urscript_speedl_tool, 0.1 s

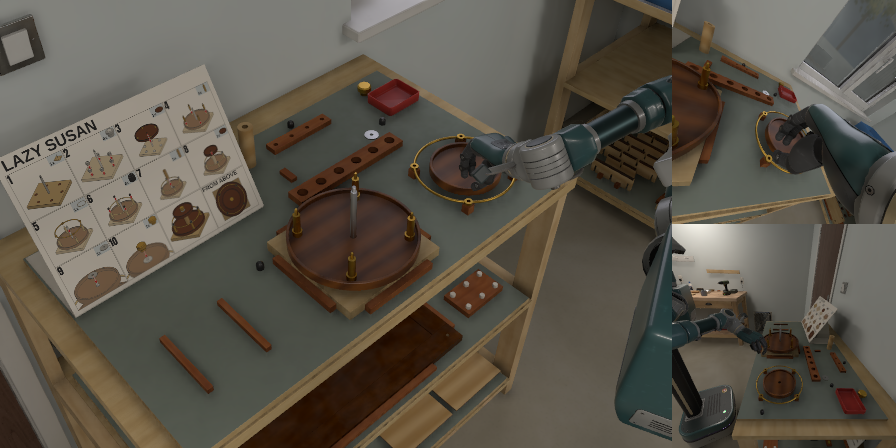R 253 933 1066, -16 95 25, -33 -29 90, 14, tips 16 33 124, 24 61 125, 6 62 125, -10 40 66, -21 39 60. Base. Camera 1066, 0 70 71, 100 0 0

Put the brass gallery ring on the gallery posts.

speedl(in_tool([-0.143, 0.033, 0.037, -0.04, 0.02, -0.51]), a=5)
rq_move(218)
set_thumb([0.000, 0.000, 0.000])
set_index([0.000, 0.000, 0.000])
set_middle([0.000, 0.000, 0.000])
set_ring([0.000, 0.000, 0.000])
set_little([0.000, 0.000, 0.000])
set_base([0.000, 0.000, 0.00])
